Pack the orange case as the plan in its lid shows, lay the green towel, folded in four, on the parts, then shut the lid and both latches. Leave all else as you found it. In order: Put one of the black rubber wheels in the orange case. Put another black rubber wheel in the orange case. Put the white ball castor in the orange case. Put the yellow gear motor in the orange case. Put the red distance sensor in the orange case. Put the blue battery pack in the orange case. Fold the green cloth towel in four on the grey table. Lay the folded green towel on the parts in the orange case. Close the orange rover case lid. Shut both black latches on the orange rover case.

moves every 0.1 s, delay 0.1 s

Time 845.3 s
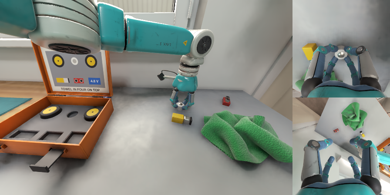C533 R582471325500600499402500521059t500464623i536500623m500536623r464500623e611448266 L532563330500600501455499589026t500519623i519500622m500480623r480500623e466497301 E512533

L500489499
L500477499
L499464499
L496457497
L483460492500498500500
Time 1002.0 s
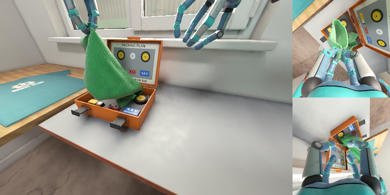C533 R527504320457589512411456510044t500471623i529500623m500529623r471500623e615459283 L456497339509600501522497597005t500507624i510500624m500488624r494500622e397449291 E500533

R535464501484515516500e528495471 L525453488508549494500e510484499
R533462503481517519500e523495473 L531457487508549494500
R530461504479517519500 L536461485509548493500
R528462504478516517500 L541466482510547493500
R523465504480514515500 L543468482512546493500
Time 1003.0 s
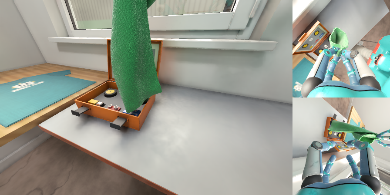C533 R553472323424565496451446569044t500471623i529500623m500529623r471500623e631456265 L495457324537593501585467458005t500506623i511500624m500488624r497500621e418439294 E500533

L517488492507518497500
L507494496504508498500
hold
hold
hold
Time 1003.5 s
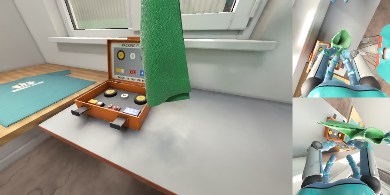C533 R553472323424565496451446569044t500471623i529500623m500529623r471500623e631456265 L504452320542591501567469433005t500506623i511500624m500488624r497500620e424438294 E500533

hold
B500500502
L500498499500501500500 B500500512
B500500529
R499498499 L499498499 B500501545
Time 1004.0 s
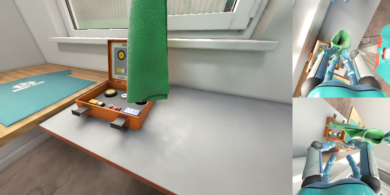C533 R553472323424565496451446569044t500471623i529500623m500529623r471500623e631456265 L504452320542591501567469433005t500506623i511500624m500488624r497500620e424438294 E500533

L498499499 B500502556
R498499501 B500504563
L499499500 B500505567
L499498500500499500500 B500508565
Li456500456 B500510560
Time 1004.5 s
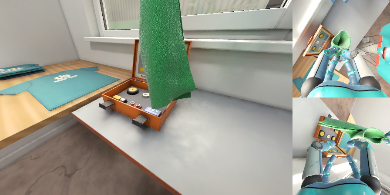C533 R552472323424565496451446569044t500471623i529500623m500529623r471500623e631456266 L503452320542591501567469432005t500506623i511500624m500488624r497500621e423438294 E500533

B500513551
L501499499 B501515537
B501517522
R501499499
hold
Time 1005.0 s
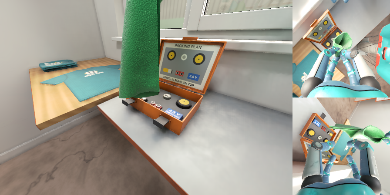C533 R552472323424565496451446569044t500471623i529500623m500529623r471500623e631456266 L503452321543591501567469433004t500506623i511500624m500488624r496500621e424438294 E500533

L501497496
hold
hold
hold
hold
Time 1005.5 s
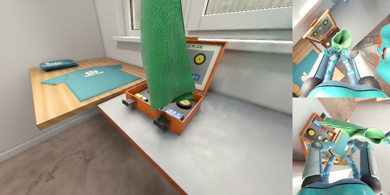C533 R553472323424565496451446569044t500471623i529500623m500529623r471500623e631456265 L504452320542591501567469433004t500506623i511500624m500488624r496500621e424438294 E500533

hold
hold
B500500500
hold
hold
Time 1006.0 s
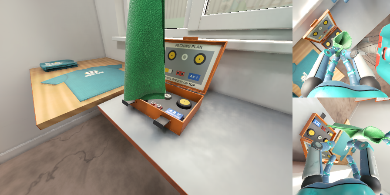C533 R553472323424565496451446569044t500471623i529500623m500529623r471500623e631456265 L504452320542591501567469433004t500506623i511500624m500488624r496500621e424438294 E500533

hold
hold
hold
hold
hold
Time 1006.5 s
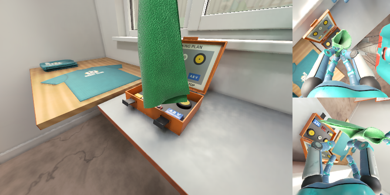C533 R553472323424565496451446569044t500471623i529500623m500529623r471500623e631456265 L504452320542591501567469433004t500506623i511500624m500488624r496500621e424438294 E500533

hold
hold
hold
hold
hold
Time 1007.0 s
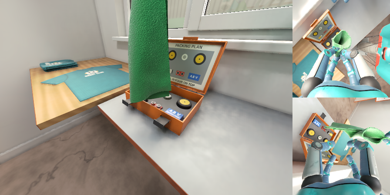C533 R553472323424565496451446569044t500471623i529500623m500529623r471500623e631456265 L504452320542591501567469433004t500506623i511500624m500488624r496500621e424438294 E500533

hold
hold
hold
hold
hold
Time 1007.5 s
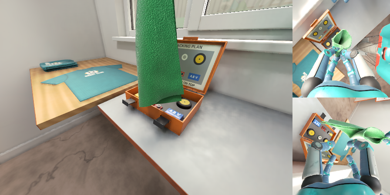C533 R553472323424565496451446569044t500471623i529500623m500529623r471500623e631456265 L504452320542591501567469433004t500506623i511500624m500488624r496500621e424438294 E500533

hold
hold
hold
hold
hold
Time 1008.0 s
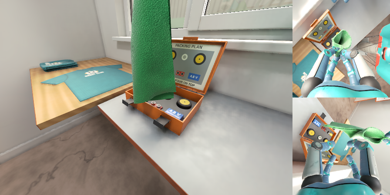C533 R553472323424565496451446569044t500471623i529500623m500529623r471500623e631456265 L504452320542591501567469433004t500506623i511500624m500488624r496500621e424438294 E500533

hold
hold
hold
hold
hold
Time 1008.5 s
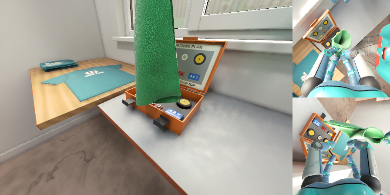C533 R553472323424565496451446569044t500471623i529500623m500529623r471500623e631456265 L504452320542591501567469433004t500506623i511500624m500488624r496500621e424438294 E500533

hold
hold
hold
hold
hold
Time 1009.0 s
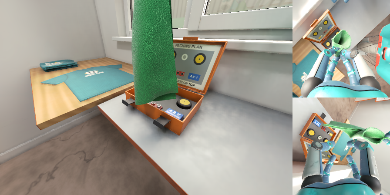C533 R553472323424565496451446569044t500471623i529500623m500529623r471500623e631456265 L504452320542591501567469433004t500506623i511500624m500488624r496500621e424438294 E500533

hold
hold
hold
hold
hold
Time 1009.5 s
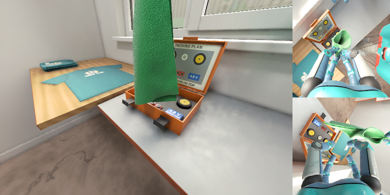C533 R553472323424565496451446569044t500471623i529500623m500529623r471500623e631456265 L504452320542591501567469433004t500506623i511500624m500488624r496500621e424438294 E500533

hold
hold
hold
hold
hold
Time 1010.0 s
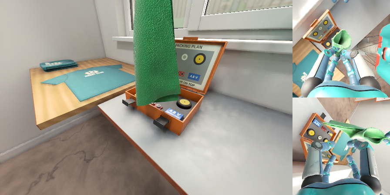C533 R553472323424565496451446569044t500471623i529500623m500529623r471500623e631456265 L504452320542591501567469433004t500506623i511500624m500488624r496500621e424438294 E500533

hold
hold
hold
hold
hold
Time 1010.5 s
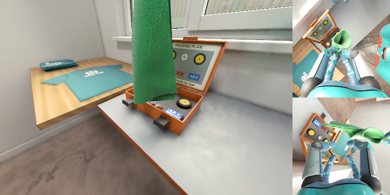C533 R553472323424565496451446569044t500471623i529500623m500529623r471500623e631456265 L504452320542591501567469433004t500506623i511500624m500488624r496500621e424438294 E500533

hold
hold
hold
hold
hold
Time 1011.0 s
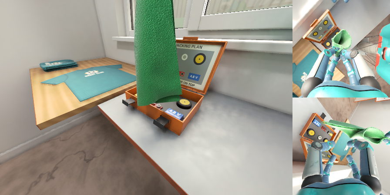C533 R553472323424565496451446569044t500471623i529500623m500529623r471500623e631456265 L504452320542591501567469433004t500506623i511500624m500488624r496500621e424438294 E500533

hold
hold
hold
hold
hold
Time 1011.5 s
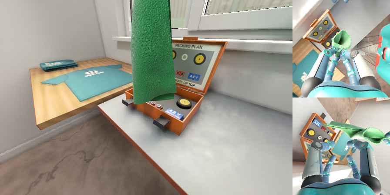C533 R553472323424565496451446569044t500471623i529500623m500529623r471500623e631456265 L504452320542591501567469433004t500506623i511500624m500488624r496500621e424438294 E500533

hold
hold
hold
hold
hold
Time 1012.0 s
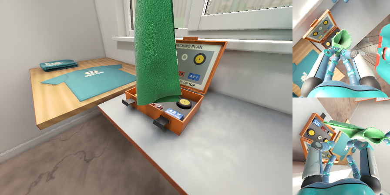C533 R553472323424565496451446569044t500471623i529500623m500529623r471500623e631456265 L504452320542591501567469433004t500506623i511500624m500488624r496500621e424438294 E500533

hold
hold
hold
hold
hold
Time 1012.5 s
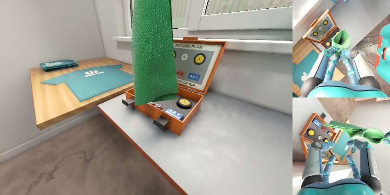C533 R553472323424565496451446569044t500471623i529500623m500529623r471500623e631456265 L504452320542591501567469433004t500506623i511500624m500488624r496500621e424438294 E500533

hold
hold
hold
hold
hold
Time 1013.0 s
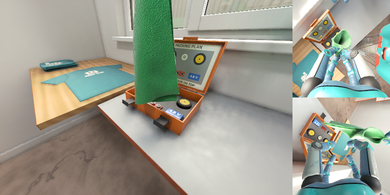C533 R553472323424565496451446569044t500471623i529500623m500529623r471500623e631456265 L504452320542591501567469433004t500506623i511500624m500488624r496500621e424438294 E500533

hold
hold
R493493496t500495500i505500500m500504500r496500500
R484487493t500487500i513500500m500513500r487500500
R474480490t500479500i521500500m500521500r479500500
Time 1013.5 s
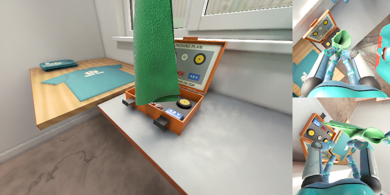C533 R552471322424565496451446569046t500470623i529500623m500530623r470500623e631456266 L504452320542591501567469433004t500506623i511500624m500488624r496500621e424438294 E500533

R467475487t500479500i522500500m500522500r478500500
R462474486
R461477486501501500500
R472486489503506498500e492483502
R485494493505512495500i501500500e499482493
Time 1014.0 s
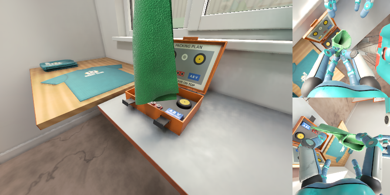C533 R534460316424565497451446569094t500446623i554500623m500554623r446500623e625451272 L504452320542591501567469433004t500506623i511500624m500488624r496500621e424438294 E500533

R492497494506515495500e502484490
R492499495507515496500
R492500496507514496500
R491500496507514497500
R492500496507514498500
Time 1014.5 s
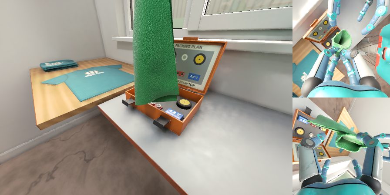C533 R528459315432570522464442573096t500445623i555500623m500555623r445500623e624442268 L504452320542591501567469433004t500506623i511500624m500488624r496500621e424438294 E500533

R493501496507513499500
R494501496505510500500
R496500497503506500500
R498499498502503500500
hold
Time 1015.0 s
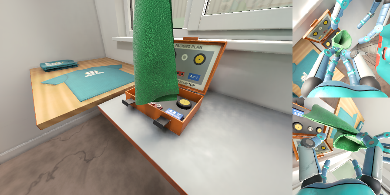C533 R525460314440568543478435573096t500445623i555500623m500555623r445500623e623437266 L504452320542591501567469433004t500506623i511500624m500488624r496500621e424438294 E500533

R500498499
hold
hold
hold
R495504502
R490510506
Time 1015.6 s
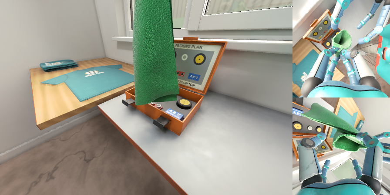C533 R524460314441568544478434572096t500445623i555500623m500555623r445500623e623437266 L504452320542591501567469433004t500506623i511500624m500488624r496500621e424438294 E500533

R487514509
R486516509t500505500i496500500m500496500r504500500e488501513
R487514508t500506500i495500500m500495500r505500500
R490510506r505500500
R494505503i495500500m500495500r505500500
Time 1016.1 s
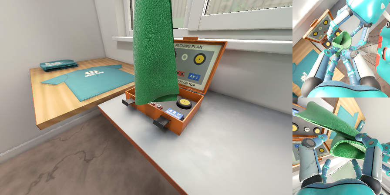C533 R517468318441568544478434572088t500450623i551500623m500551623r449500623e618438272 L504452320542591501567469433004t500506623i511500624m500488624r496500621e424438294 E500533

Ri495500500m500495500r505500500
Rt500501500i495500500m500495500r505500500
Rt500502500i495500500m500495500r505500500
Rt500503500i495500500m500495500r505500500
Rt500504500i495500500m500495500r505500500
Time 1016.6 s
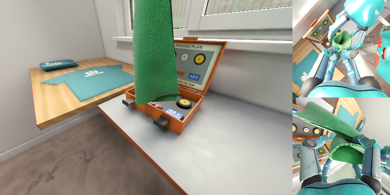C533 R516469319441568544478434572079t500452623i545500623m500545623r455500623e617439274 L504452320542591501567469433004t500506623i511500624m500488624r496500621e424438294 E500533

Rt500505500i495500500m500495500r505500500
Rt500505500i495500500m500495500r505500500
Rt500505500i495500500m500495500r505500500
Rt500505500i495500500m500495500r505500500
Rt500505500i495500500m500495500r505500500
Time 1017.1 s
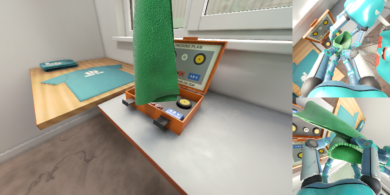C533 R516469319441568544478434572065t500459623i538500623m500538623r462500623e617439274 L504452320542591501567469433004t500506623i511500624m500488624r496500621e424438294 E500533

Rt500505500i495500500m500495500r505500500
Rt500505500i495500500m500495500r505500500
Rt500505500i495500500m500495500r505500500
Rt500505500i495500500m500495500r505500500
Rt500505500i495500500m500495500r505500500
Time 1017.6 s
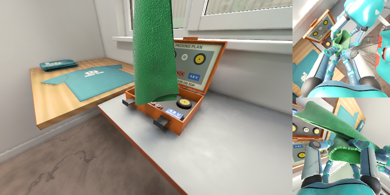C533 R516469319441568544478434572050t500467623i531500623m500531623r469500623e617439274 L504452320542591501567469433004t500506623i511500624m500488624r496500621e424438294 E500533

Rt500505500i495500500m500495500r505500500
Rt500505500i495500500m500495500r505500500
Rt500505500i495500500m500495500r505500500
Rt500505500i495500500m500495500r505500500
Rt500505500i494500500m500495500r505500500
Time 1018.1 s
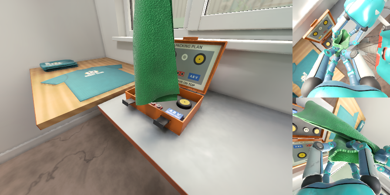C533 R516469319441568544478434572036t500475623i524500623m500524623r476500623e617439274 L504452320542591501567469433004t500506623i511500624m500488624r496500621e424438294 E500533

Rt500505500i494500500m500494500r505500500
Rt500505500i494500500m500494500r505500500
Rt500505500i494500500m500494500r506500500
Rt500505500i494500500m500494500r506500500
Rt500505500i494500500m500494500r506500500
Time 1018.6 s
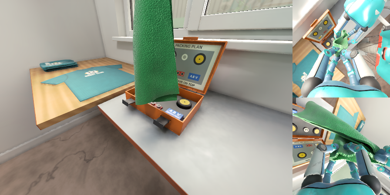C533 R516469319441568544478434572020t500482623i516500624m500516624r483500624e617439274 L504452320542591501567469433004t500506623i511500624m500488624r496500621e424438294 E500533

Rt500505500i494500499m500494499r506500499
Rt500505500i493500499m500493499r506500499
Rt500506499i493500499m500493499r507500499
Rt500507499i492500499m500492499r507500499
Rt500503498i491500498m500496498
Rt500514493i480500489m500480489r519500489
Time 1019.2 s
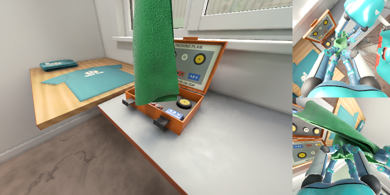C533 R516469319441568544478434572013t500486625i512500626m500513626r487500625e617439274 L504452320542591501567469433004t500506623i511500624m500488624r496500621e424438294 E500533

Rt500524485i467500475m500466475r533500476
Rt500531478i460500462m500458463r540500464
Ri461500463
Rr538500466
Rt500528479i462500464
R504498500500497497500 L502499497500497499500
R508497501501493495500 L505499496501494498500
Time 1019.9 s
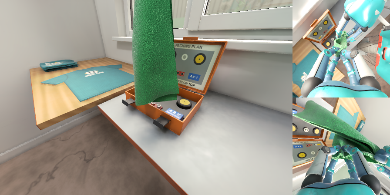C533 R517469319441568543477434572008t500489624i509500624m500510624r490500624e617439274 L504452320543591501568469433004t500506623i511500624m500488624r496500621e424438294 E500533

R512497502501489493500 L508499495501492498500
R514496503502487491500 L510500493501490498500
R516495504502485490500 L511500493502489497500
R517493505502484489500 L511500492502488496500
R517492506502482488500m500461465 L513500491502487496500
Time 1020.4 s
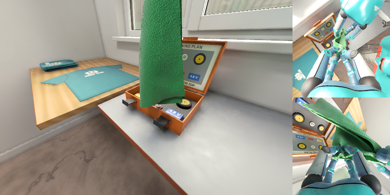C533 R524468321443576532452438562007t500489624i509500624m500510624r491500624e619440273 L509453318546588511577467445004t500506623i511500624m500488624r496500621e423437293 E500533

R517490507502481488500 L514501491502486496500
R517489507502480487500 L515501491502485496500
R516487506503480486500i461500464 L514501491502485496500
R514487505503480486500 L514500490502485496500
R513486504503481487500 L514500491502485496500
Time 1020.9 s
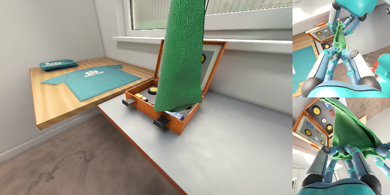C533 R533463325454587516421451537006t500490623i510500625m500509624r491500624e615440276 L516454314547584527586463465004t500506623i511500624m500488624r496500621e424434292 E500533

R512487503502482488500e486490506 L514500491502486496500
R511488502502483488500 L513500492502487497500
R509489501502485489500 L511500492502488497500
R507491500502486490500 L510500492502489497500
R506492500502488492500 L508500493501491498500
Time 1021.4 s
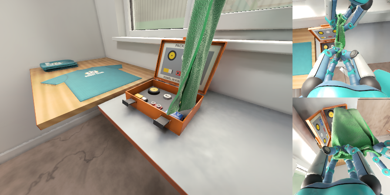C533 R539457326470595507405469507005t500490623i510500625m500508624r491500624e608436280 L524454311544580541590458486004t500506623i511500624m500488624r496500621e430429290 E500533

R505493500502490494500 L506500494501492498500t500470473
R504496500501495496500 L503499496
Ri460500463
hold
hold
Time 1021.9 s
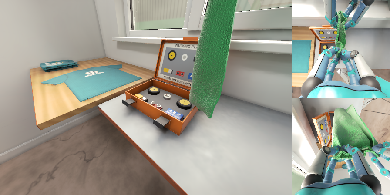C533 R541456326477597505403477495005t500490623i510500625m500508624r491500624e604434281 L526455310542578546589456493004t500506623i511500624m500488624r496500621e433427288 E500533

hold
hold
hold
hold
hold
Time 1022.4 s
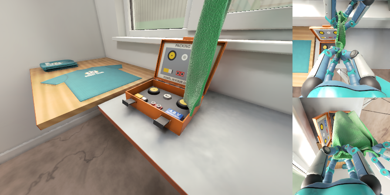C533 R541456326477597505403477495005t500490623i510500625m500508624r491500624e604434281 L526455310542578546589456493004t500506623i511500624m500488624r496500621e433427288 E500533

hold
hold
hold
hold
hold
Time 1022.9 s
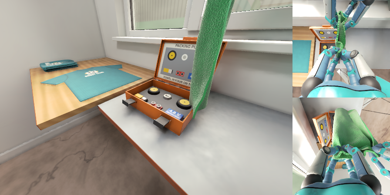C533 R541456326477597505403477495005t500490623i510500625m500508624r491500624e604434281 L526455310542578546589456493004t500506623i511500624m500488624r496500621e433427288 E500533

hold
hold
hold
hold
hold
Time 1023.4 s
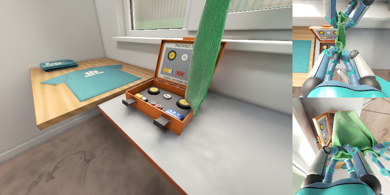C533 R541456326477597505403477495005t500490623i510500625m500508624r491500624e604434281 L526455310542578546589456493004t500506623i511500624m500488624r496500621e433427288 E500533

hold
hold
hold
hold
hold
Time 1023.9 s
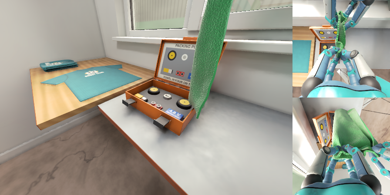C533 R541456326477597505403477495005t500490623i510500625m500508624r491500624e604434281 L526455310542578546589456493004t500506623i511500624m500488624r496500621e433427288 E500533

hold
hold
hold
hold
hold
